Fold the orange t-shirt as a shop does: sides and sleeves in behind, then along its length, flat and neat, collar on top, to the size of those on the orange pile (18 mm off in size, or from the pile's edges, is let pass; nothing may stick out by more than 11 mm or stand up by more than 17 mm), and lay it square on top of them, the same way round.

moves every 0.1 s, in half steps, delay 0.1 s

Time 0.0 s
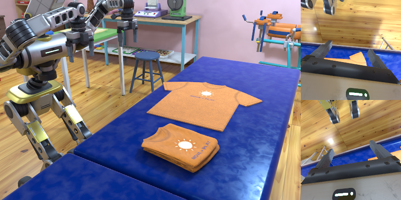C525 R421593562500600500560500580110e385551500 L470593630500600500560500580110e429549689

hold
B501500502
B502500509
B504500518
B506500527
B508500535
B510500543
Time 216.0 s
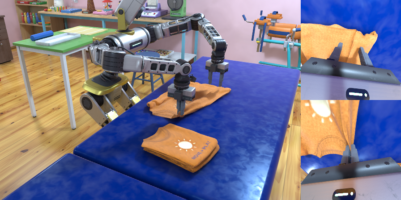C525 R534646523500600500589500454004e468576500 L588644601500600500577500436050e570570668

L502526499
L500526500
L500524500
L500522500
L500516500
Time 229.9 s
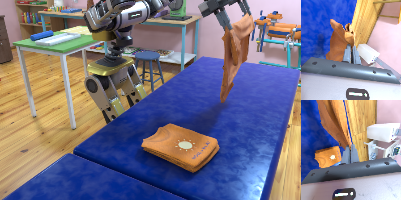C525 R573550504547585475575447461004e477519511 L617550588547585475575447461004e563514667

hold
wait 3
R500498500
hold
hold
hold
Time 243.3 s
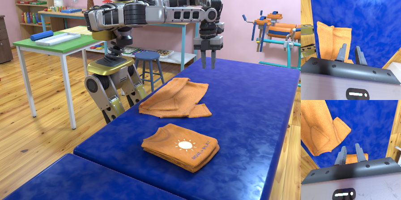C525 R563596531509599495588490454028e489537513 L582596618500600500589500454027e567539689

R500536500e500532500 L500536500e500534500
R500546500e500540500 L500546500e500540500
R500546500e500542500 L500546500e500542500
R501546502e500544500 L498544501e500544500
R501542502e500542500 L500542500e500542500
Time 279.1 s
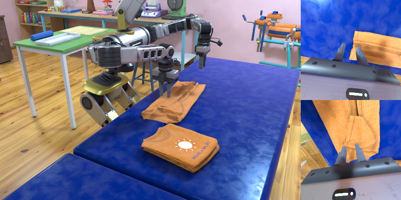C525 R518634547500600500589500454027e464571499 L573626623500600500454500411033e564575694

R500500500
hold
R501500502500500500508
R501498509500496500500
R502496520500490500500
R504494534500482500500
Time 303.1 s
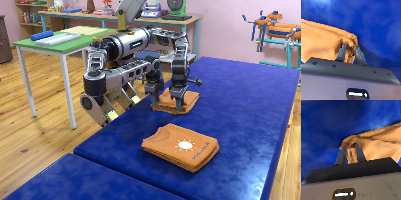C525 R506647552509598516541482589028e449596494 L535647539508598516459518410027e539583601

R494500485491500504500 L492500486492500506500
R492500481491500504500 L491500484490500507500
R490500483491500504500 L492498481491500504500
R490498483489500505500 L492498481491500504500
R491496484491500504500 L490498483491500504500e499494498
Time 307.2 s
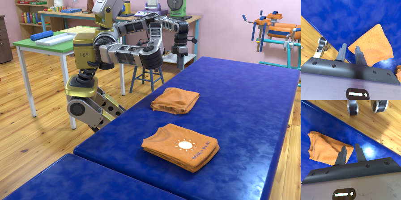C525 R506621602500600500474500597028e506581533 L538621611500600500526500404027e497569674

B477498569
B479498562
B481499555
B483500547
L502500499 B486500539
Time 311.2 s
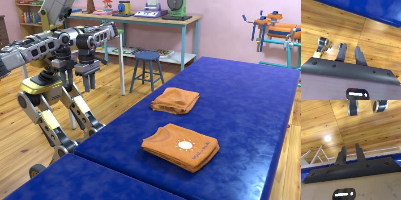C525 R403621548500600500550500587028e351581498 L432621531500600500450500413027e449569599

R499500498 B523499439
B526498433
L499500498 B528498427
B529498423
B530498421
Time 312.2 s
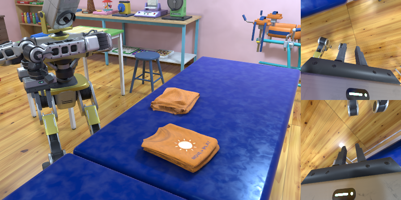C525 R377621516501600500587500549028e306582501 L393621488500600500413500451027e441570537

B521499444
B518499453
L501500502 B514499463
B510500474
L503500500 B505500485
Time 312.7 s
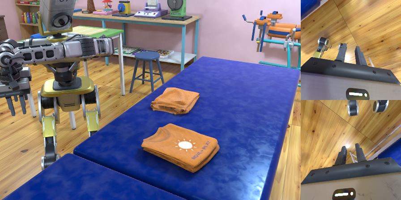C525 R364621509501600500594499533028e293582506 L375621478500600500406501467027e433570519

R503500500 B502500497
B503500509
B507500521
B512500532
R502500499 L503500498 B517501542
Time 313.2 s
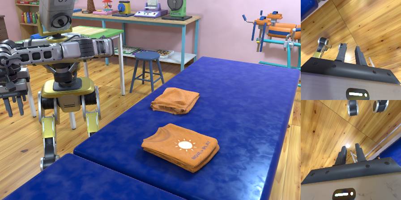C525 R367621506501600500594500535028e298582499 L379621475500600500406500465027e437570519

B520501552
B523501560
B525501567
B527502573
B528503577
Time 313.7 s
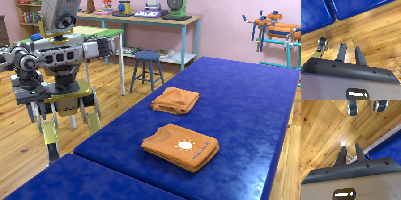C525 R389621493500600500584500554028e326582469 L407621465500600500416500446027e457569520

L501500502 B529503579
B530502580
B529502580
B528502577
B527502572
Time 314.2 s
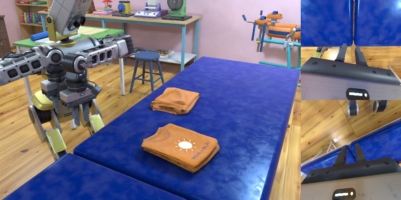C525 R424621484500600500565500576028e369582442 L449621462500600500436500423027e480569529

L500500500 B525501566
B522501559
B518501550
B515501541
B511500530
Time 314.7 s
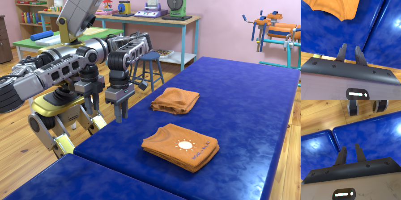C525 R450621483500600500546500589028e404582431 L480621468500600500454500411027e494570540

L499500498 B507500519
B503500508
R497500500 L497500500 B508500501
B518500499
B523500500
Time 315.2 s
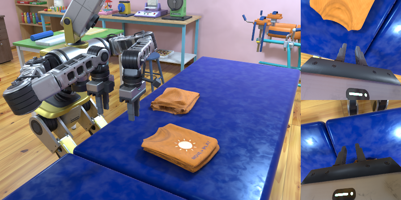C525 R457621483501600500542500591028e412582428 L487621469500600500458500409027e499570539

B516500500
hold
hold
hold
hold
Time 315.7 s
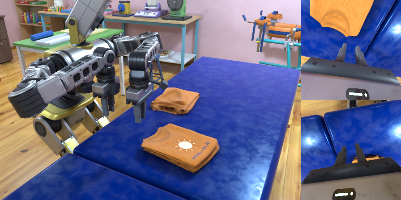C525 R462621480500600500542500591028e416582426 L492621466500600500458500409027e502570537

hold
R500500503500506500531 L507500507500500500531
R502500506500514500500 L516500516
R503498510500524500500 L527498528
R503498515500530500500 L533498536
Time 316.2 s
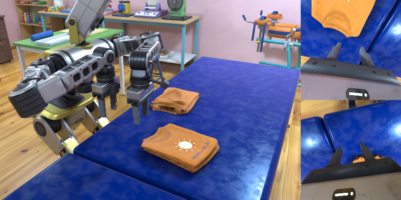C525 R462621481500600500548500588059e417581427 L494621468500600500458500409058e506569540

R503500518500534500500 L538500539
R504500519500536500500 L539500541
R505500521500538500500 L538498544e534492545
R508498521500538500500 L538498544e531490547
R509498523500536500500 L537498542
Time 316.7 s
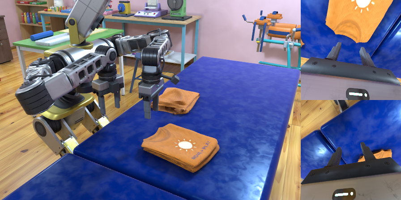C525 R463621486500600500574500567059e422579428 L504621479500600500458500409058e515568552

R510500525500536500500 L536500543
R509500526501536502500 L536500543
R509500526501538502500 L534500542
R511500526500538500500 L532500541
R512500528500538500500e525480514 L532500541500498500500
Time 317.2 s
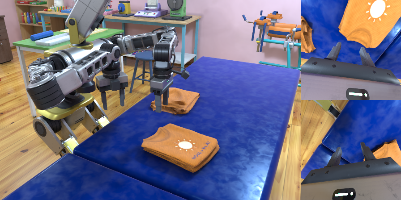C525 R465621492500600500592500538059e430577432 L514621490500600500458500409058e522569563

R512500528500536500500e526482516 L532500541e516496543
R512500528500536500500 L532500541e514494541
R514500530502538499500 L530500542
R515500531502538499500 L530500542
R514500534500536500500 L528502544503500500500
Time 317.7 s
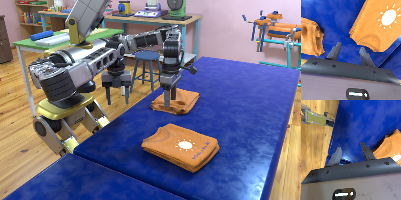C525 R469621500500600500600500505059e437573437 L522621502500600500459500409058e526569575

R517502537500536500500 L528502546
R521502539502538499500 L527504549503500500500
R522504541503538500500 L527504549503500500500
R523504543503536500500 L527506549503500500500e505500541
R524504544502536499500 L526508548503500500500e503498542
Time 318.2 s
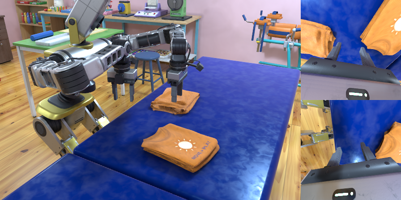C525 R474621510500600501596501470059e447570444 L530622514500600502459502409058e529570586

R522504545502538499500 L524506547503500500500
R524506544502538499500 L522506545
R526506543502536499500 L521508544503500500500
R526506543502536499500 L519508541504500499500
R524506544503538500500 L515508536
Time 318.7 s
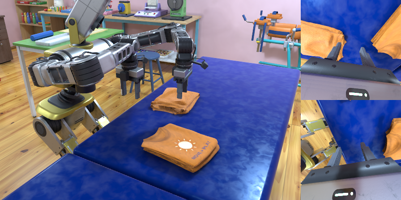C525 R481623522501600502580501440059e456568454 L536624526499600504459503409058e529571596

R524506541503538500500 L514510530
R525506539502536499500 L511510526503500500500
R524508537502536499500 L508508521
R524508537502536499500 L506508518
R523508535503536500500 L504510517
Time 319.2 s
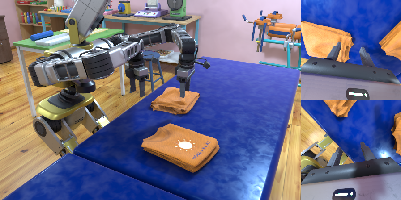C525 R488625533502600503555502416059e462567464 L539626533499600506459505409058e529573602

R523508535503538500500 L504510517
R522510534503538500500 L505510514503500500500
R522512534502536499500 L505510514
R523514533502536499500 L504512512
R523514533503536498500e512498534 L504512512
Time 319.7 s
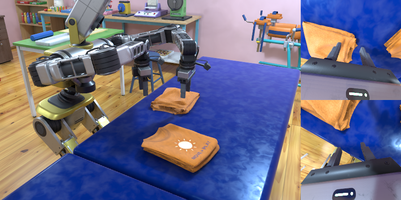C525 R494627542503600504523504403059e466567474 L540629537499600508459507409058e529574605

R523514533504538499500e510496535 L503512510
R522514531503538500500e510500535 L501512512e499498508
R522514534502536499500 L501514512502500499500
R520516532502536499500 L501514509
R521516529503536500500 L500514507
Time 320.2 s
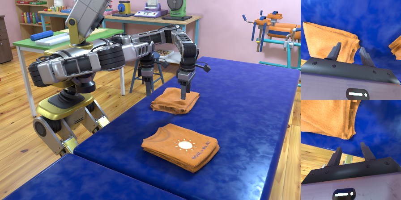C525 R500631551505600505489506401059e469568483 L541632540500600508459507409058e529575607

R521516529504536499500 L499514506501500502500
R519516526503532498500 L498514504
R514514520502526499500 L498510504
R510508515500518500500 L500506503
R506504508
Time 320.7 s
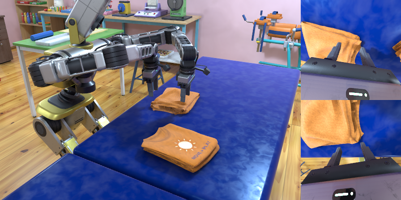C525 R505635557507600506461508408059e471569490 L541635542499600509459508409058e529576608

R501502502500502500500 L500502500
hold
hold
R501504502 L501504502
R503508500 L501508502
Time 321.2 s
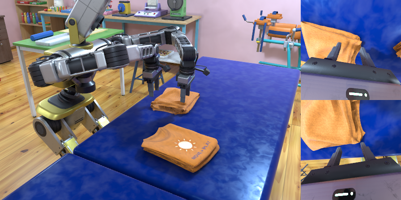C525 R505636558507600505459508409059e471570491 L541636542499600509459508409058e529577608

R504514502 L502514503
R502518503 L502518503
R502520503 L502520503
R501522502 L501522502
R501522502 L501524502
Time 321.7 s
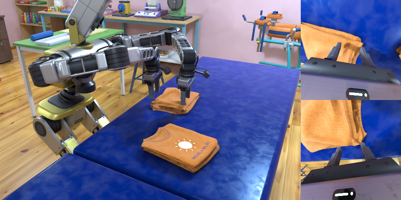C525 R506640558507600505459508409059e472572492 L541640543499600509459507409058e529579609

R500524500 L500524500
R500524500 L500524500
R498524501 L502522499
R500522500 L500522500
R500522500 L500524500
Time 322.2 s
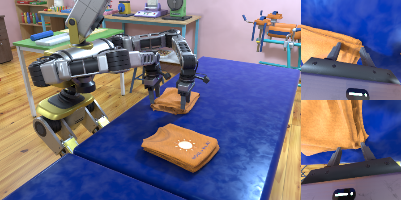C525 R506646559507600505459508409059e472575492 L541646543499600509459508409058e530582608

R500522500 L500522500
R500520500 L500520500
R500516500 L500516500
R500510500 L500512500
R502508499
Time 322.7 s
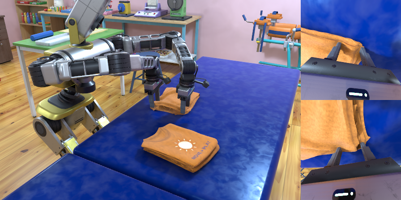C525 R506651559507600505459508409059e473577493 L541651543499600509459508409058e530583608

hold
hold
hold
R500506500500500500497 L500508500502500499497
hold
R500506500502500499497
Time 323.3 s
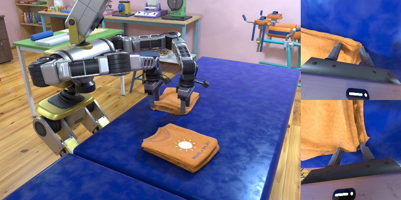C525 R506651559507600505459507409056e473577493 L541651542500600509459508409055e530584608

L500508500501500502497
R502506499501500502497 Le500496497
L500508503500500500497
R500506500500500500497
L500508503500500500497
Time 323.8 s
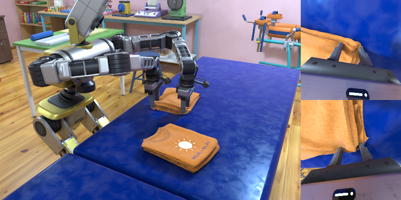C525 R506651559507600505459508409048e473577493 L541651542500600509459508409050e530583608

R500506500500500500497
L501508502501500502497
R502506499500500500497
L500508503502500499497
R500506500502500499497
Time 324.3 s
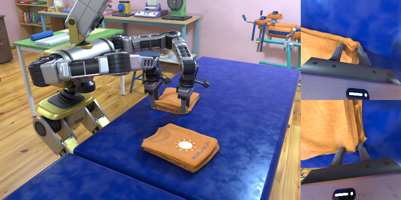C525 R506651559507600505459507409042e473577493 L541651542500600509459508409042e530583607

L500508503500500500497
R500506500501500502497
L500508503501500502497
R500506500500500500497
L500508500501500502497
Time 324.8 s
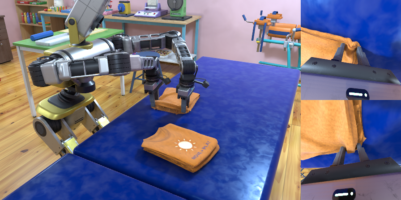C525 R506651559507600505459508409035e473577493 L541651542499600509459508409037e530583608

R500506500500500500497
L500508503500500500497
R500506500501500502497
L500508503500500500497
R502506499500500500497
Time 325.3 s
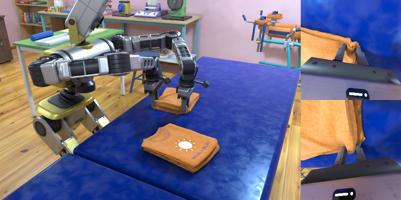C525 R506651559507600506459508409030e473577492 L541651542500600509459508409030e530583608

L500508500501500502497
R500506500500500500497
L500508503500500500497
R500506500500502500497 L500508503
L501508502500500500497
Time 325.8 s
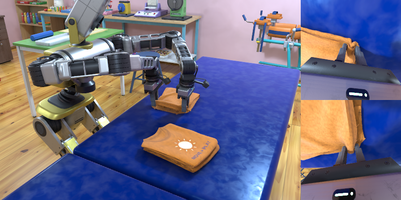C525 R506651559508600506459508409023e473577492 L541651542500600509459508409026e530583608

R500506500501500502497
L498508501501500502497
R500506500498500501497
L500510500500500500497
R502506499500500500497
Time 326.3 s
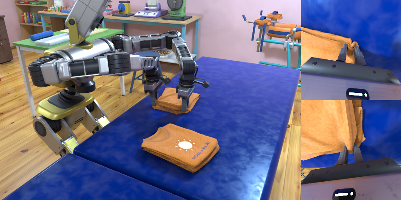C525 R506651559508600505459508409018e473577493 L541651542500600509459508409021e530583607

hold
R499506498501500502497
hold
R500506500498500501497
hold
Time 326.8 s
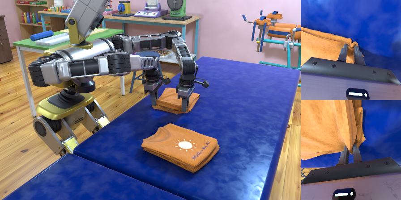C525 R506651559507600506459508409013e473577492 L541651542500600509459508409021e530583607

hold
R500506497501500502497
hold
hold
R500506500
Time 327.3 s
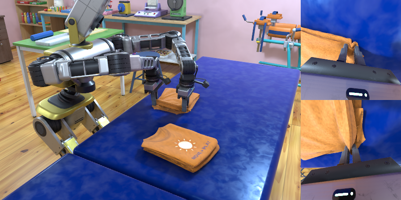C525 R506651559507600506459508409010e473577492 L541651542500600509459508409021e530583607

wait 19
R500506500500500500497 L498508501500500500495
R500506500500500500505
R502506499500500500505 L500510500498500501495
L500508500
R499500498 L500504500501500502495
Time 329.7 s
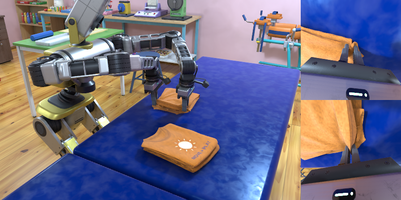C525 R506651559508600506459509409006e473577492 L541651542500600509459508409015e530583608

R499494498498502501500 L498498501
R500486500 L500490500498500501500
R501478502498500501505 L501482502496500501497
R501474502 L501476502497500500497
R501474502498500501500 L500474500498500501497
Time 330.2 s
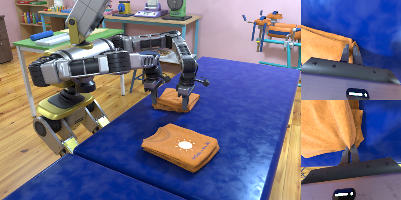C525 R506647559507600505459507409006e472575493 L541648543499600508459507409011e530582609

R500474500 L500472500498500501497
R500474500498500501500 L501474502
R500476500 L500474500500500500497
R501476502498500501500 L500476500
R501480502 L500480500
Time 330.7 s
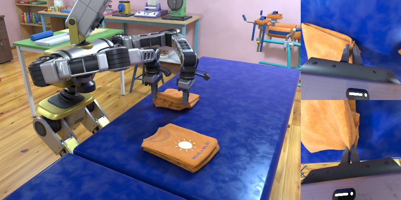C525 R506641559506600504459506409006e472572493 L541641543499600507459506409010e529579610

R500486500 L501486502498500501500
hold
R500498500 L500498500
hold
hold
R500494500 L500494500
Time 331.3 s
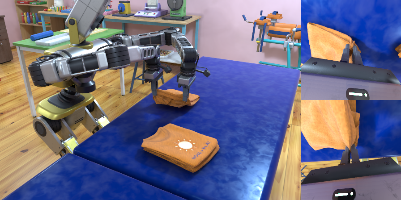C525 R506638559506600503459506409006e471571493 L541638543498600506459505409010e529579610

R500488500 L500488500
R500480500498500501500 L500480500e498488501
R500476500 L502474499e497482502
R499468498498500501500 L500468500498500501500
R499462498498500501500 L499464498
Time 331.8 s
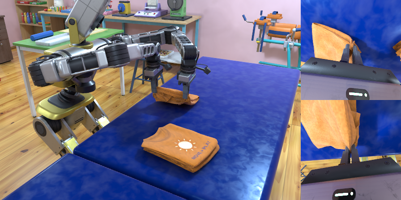C525 R506633559505600503459505409006e471568494 L541633543498600506459505409010e528576611

R499458498 L499460498498500501500
R499460498497500500500 L499458496498500501500
R499460496496500501500 L499458498498500501500
R499458498 L499458498
R499458498 L498458497498500501500
